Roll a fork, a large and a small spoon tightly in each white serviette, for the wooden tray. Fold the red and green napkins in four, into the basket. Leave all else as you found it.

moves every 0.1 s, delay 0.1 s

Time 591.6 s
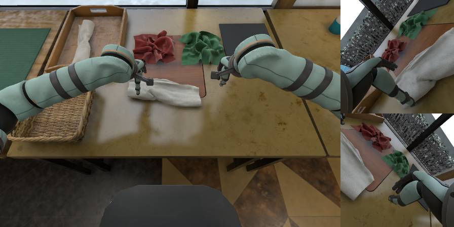C562 R548610340500600495499505600014t513526604i518553605m503553605e614573283 L479619345500600499489499401081t512510603i518412605m504410606e410579287 E500552

R503497495501500500500 L500504496
R504498496 L500504496501499500500
R503498496501500500500 L500504496501499500500
R502497496 L501504496
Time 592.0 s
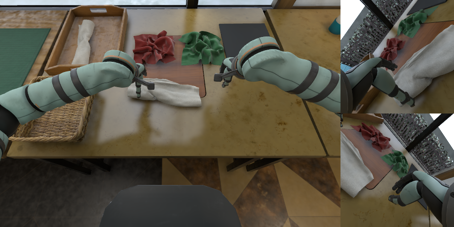C562 R550610338500600496499504600014t513526604i518553605m503553605e616573281 L479622343500600500490500400081t512510603i518412605m504410606e410581286 E500552

R502497497
hold
hold
hold
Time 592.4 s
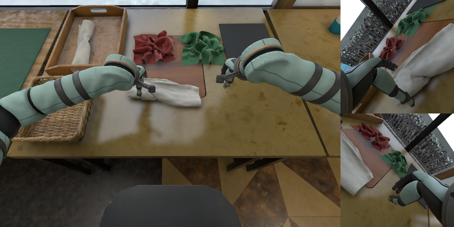C562 R550609337500600496499504600014t513526604i518553605m503553605e617573281 L480623343500600500491500400081t512510603i518412605m504410606e410581286 E500552

hold
hold
L499499500
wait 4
L500502499
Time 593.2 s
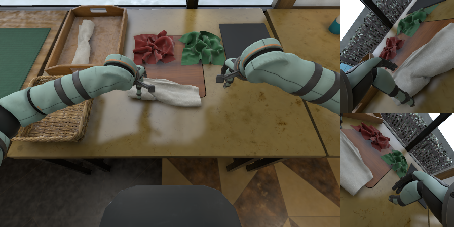C562 R550609337500600496499504600014t513526604i518553605m503553605e617573281 L480623343500600500491500400081t512510603i518412605m504410606e410581286 E500552

L500506499
L500508499
L500507499
L500507499
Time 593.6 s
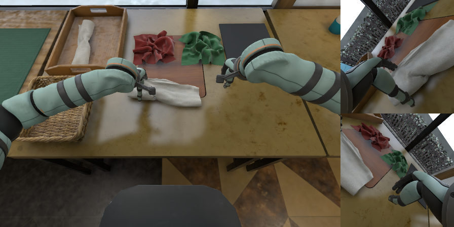C562 R550609337500600496499504600014t513526604i518553605m503553605e617573281 L480627343500600500491500400081t512510603i518412605m504410606e411583285 E500552

L499507499
L499507499
L500506499
L500503499
